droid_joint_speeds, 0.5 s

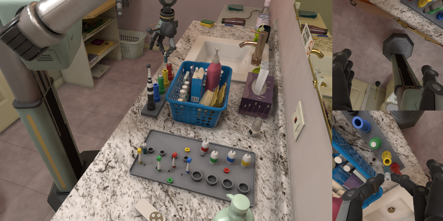R joints 122 2 -112 92 -66 34 53, 492 49 201, -4 3 -100, -60 80 5, 9, tips 0 -14 144, 23 78 145, 0 12 146, -23 83 143. L joints 159 49 -107 140 -79 56 -91, 300 208 345, 0 0 -100, 0 -100 0, 126, tips 0 76 145, 23 -74 147, 0 -74 147, -23 -74 147. Torso joints 762. Base. Camera 433 -914 670, 5 76 -64, 100 -6 0

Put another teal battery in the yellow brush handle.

[-0.11, -0.03, -0.03, 0.01, 0.05, -0.12, 0.04, 1.00, 0.000, 0.000, 0.000, 0.000, 0.000, 0.000, 0.000, 0.000, 0.000, 0.000, 0.000, 0.000, 0.00, 0.01, 0.00, 0.00, 0.00, 0.00, 0.00, 0.00, 0.000, 0.000, 0.000, 0.000, 0.000, 0.000, 0.000, 0.000, 0.000, 0.000, 0.000, 0.000, 0.000, 0.000, 0.000, 0.000]
